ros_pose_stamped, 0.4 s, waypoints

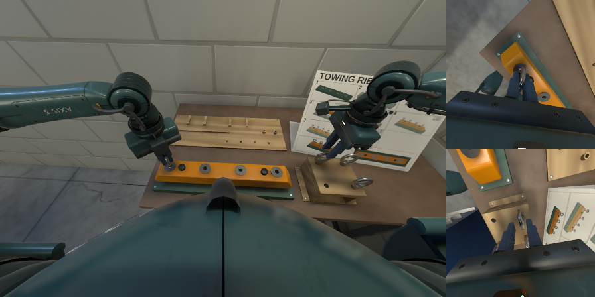R 373 -316 986, 0 0 -100, 100 -7 0, 24. L 347 166 975, -1 0 -100, 57 -82 0, 9. Base. Head 0 52. Camera 105 0 1337, 62 0 -79, 0 -100 0
right_pose: {position: {x: 0.3727, y: -0.3158, z: 0.9855}, orientation: {x: 0.731, y: 0.683, z: -0.001, w: 0.001}}
right_gripper: {position: 0.0240}
left_pose: {position: {x: 0.3474, y: 0.1661, z: 0.9749}, orientation: {x: -0.953, y: -0.302, z: 0.002, w: 0.002}}
left_gripper: {position: 0.0090}
base: {forward: 0.0000, left: 0.0000, turn_left: 0.000}
head: {pan: 0.001, tilt: 0.907}

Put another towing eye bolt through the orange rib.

right_pose: {position: {x: 0.3727, y: -0.3157, z: 0.9504}, orientation: {x: 0.730, y: 0.683, z: 0.000, w: 0.001}}
left_pose: {position: {x: 0.3475, y: 0.1665, z: 0.9758}, orientation: {x: -0.989, y: 0.147, z: 0.003, w: -0.001}}
left_gripper: {position: 0.0000}
base: {forward: 0.0002, left: 0.0000, turn_left: 0.000}
head: {pan: 0.003, tilt: 0.907}
